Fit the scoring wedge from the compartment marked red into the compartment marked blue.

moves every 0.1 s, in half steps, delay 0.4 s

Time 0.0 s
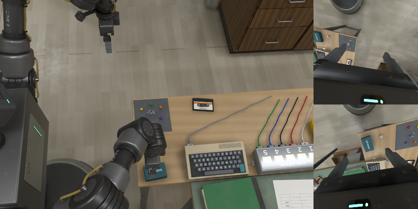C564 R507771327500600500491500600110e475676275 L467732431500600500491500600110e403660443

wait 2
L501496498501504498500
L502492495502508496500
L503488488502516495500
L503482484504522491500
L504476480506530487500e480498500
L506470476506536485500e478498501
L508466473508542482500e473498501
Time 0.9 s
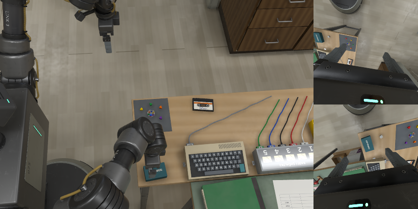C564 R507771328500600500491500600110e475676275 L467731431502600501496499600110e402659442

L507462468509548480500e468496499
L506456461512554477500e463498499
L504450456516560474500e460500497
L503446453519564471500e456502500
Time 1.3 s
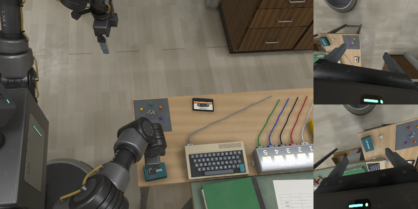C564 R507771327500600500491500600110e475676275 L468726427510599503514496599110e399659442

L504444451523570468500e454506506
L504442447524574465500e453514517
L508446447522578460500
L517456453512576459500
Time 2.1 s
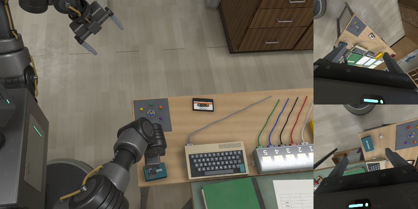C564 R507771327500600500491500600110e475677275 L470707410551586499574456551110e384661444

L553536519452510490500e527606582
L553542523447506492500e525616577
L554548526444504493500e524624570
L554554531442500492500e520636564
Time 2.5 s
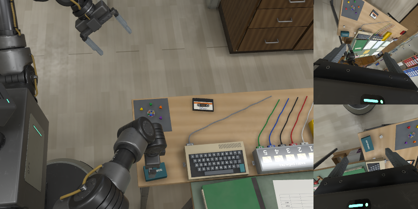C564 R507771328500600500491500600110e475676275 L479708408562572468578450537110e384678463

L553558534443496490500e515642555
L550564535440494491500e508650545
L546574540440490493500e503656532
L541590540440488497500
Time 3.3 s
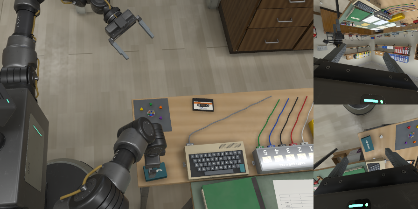C564 R507771328500600500491500600110e476676275 L498729419568529432573479565110e390722482

L497570442489522524500e543550491
L492558435495526522500e550534491
L490554430497528523500e555528489
L487548426499530522500e559520489
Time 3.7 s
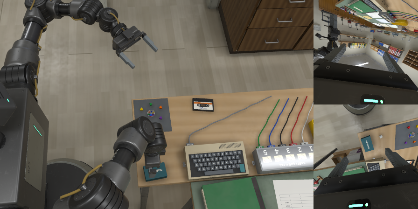C564 R507770328500600500491500600110e475676275 L502749419566514427574505568110e392749482

L483544425501532522500e564508489
L481540424504532521500e565504487
L477536424506534520500e570498485
L474534430509534519500e573490484
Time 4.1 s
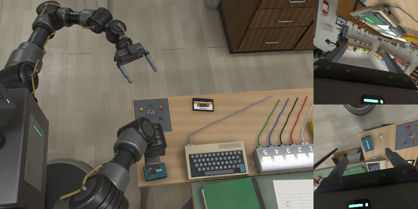C564 R507771328500600500491500600110e475676275 L500761404548520415583520551110e405759480

L472532435513532521500e568480484
L470530443514532522500e573472482
L468526449519530522500e572464481
L471524457521530518500e571458479
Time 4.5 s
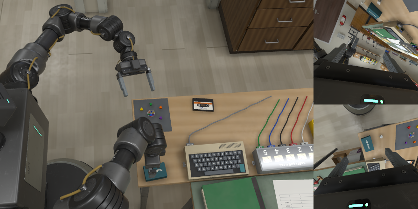C564 R507771328500600500491500600110e475676275 L497768392528527408589529535110e415759478

L475522463523526517500e569450478
L481522468524524515500e570448474
L489522471527522512500e568440469
L496522474531520509500e573434464
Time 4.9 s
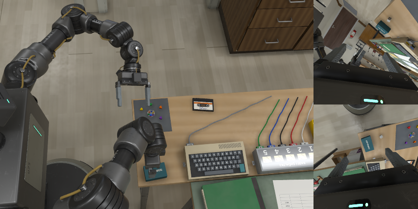C564 R507771328500600500491500600110e475676275 L491773381504539408590539520110e428755474

L505522478534516506500e571428459
L513520482536512503500e565426452
L518520488536510498500e558422449
L523516497537510495500e552416447
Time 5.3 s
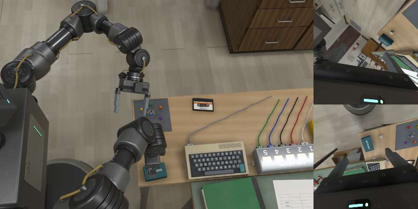C564 R507771328500600500491500600110e475677275 L488778375486553416589544513110e441745469

L527512508538508493500e546418446
L530508516540504494500e537414446
L532504523539502491500e528416447
L531500529539500491500e521418448
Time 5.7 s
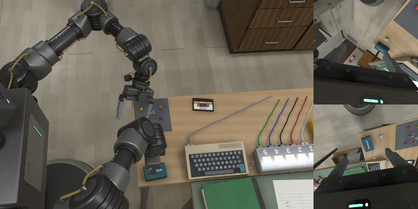C564 R507771327500600500491500600110e475676275 L490782372479570432589542516110e453731461

L532492536538500488500e514420449
L532488541535498489500e508426451
L532484542533498489500e503430453
L530480542531496490500e500436456
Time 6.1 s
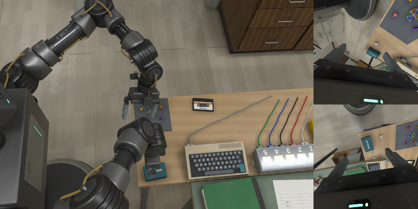C564 R507771327500600500491500600110e475677275 L496783375481586453592533523110e460715451

L527478543529496489500e496440459
L525476542526496490500e495446463
L522474540524496491500e493452466
L520476535521496492500e493460471
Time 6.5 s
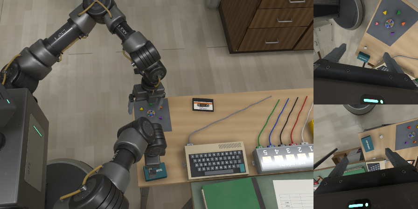C564 R507771327500600500491500600110e475677275 L502781383488596474593520530110e462701441

L515478531518496493500e492466474
L513480525514496493500e494472480
L509484519511498494500e494478484
L507488514508498497500e496484489
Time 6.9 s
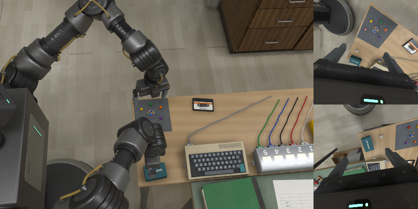C564 R507771327500600500491500600110e475676275 L507776391496600491593507535110e461689433

L503492508
L503496503503500499500
hold
hold
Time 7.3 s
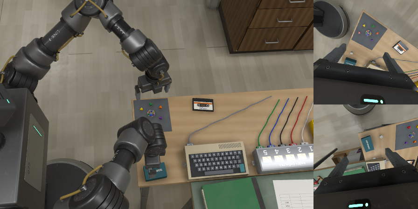C564 R507771327500600500491500600110e475676275 L509773395499600499593501537110e460685430

hold
L498526499500500500480e511528514
L500554500500500500460e522548520
L499588502500500500460e530564520
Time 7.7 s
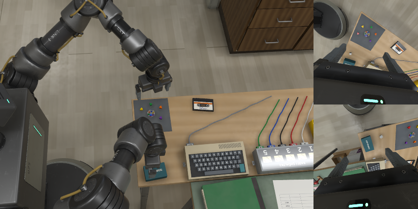C564 R507771327500600500491500600110e476676275 L510772396500600500593500537110e459684429

L502606501500500500460
L498616499500500500460e536584518
L498616499500500500460
L498616499498500499460
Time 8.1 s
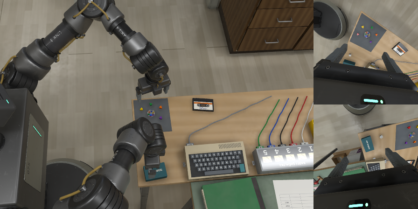C564 R507771327500600500491500600110e475676275 L510781396500600500593500537089e463691432

L500612500
L499590502
L500564500
L500532500
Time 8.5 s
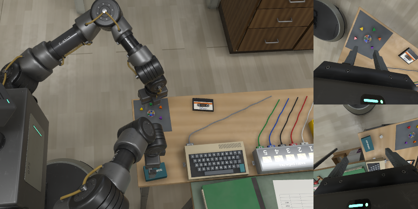C564 R507771327500600500491500600110e476676275 L510803396500600500593500537032e470707434

hold
hold
hold
hold
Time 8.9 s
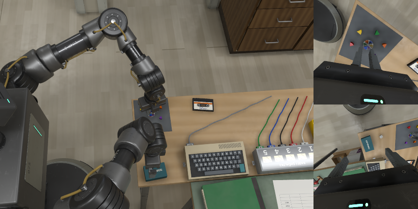C564 R507771328500600500491500600110e476676275 L510817396500600500593500537021e472715434

L501512498502498501500
L499526497
L499528497
L501518498
L500510500
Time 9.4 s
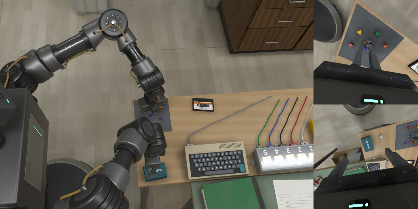C564 R507771328500600500491500600110e476676275 L510817396500600500593500537021e473717434

hold
L500502500
hold
hold
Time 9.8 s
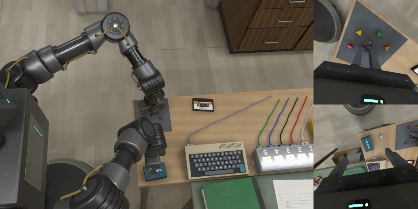C564 R507771328500600500491500600110e476676275 L510822396500600500592500538021e474720433

L498500499500500500497
L498502499
hold
hold
L500500500500500500490
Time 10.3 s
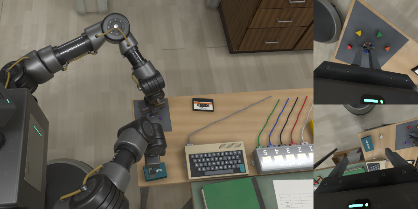C564 R507771328500600500491500600110e476676275 L510822396500600500592500538021e474720433

hold
hold
hold
hold
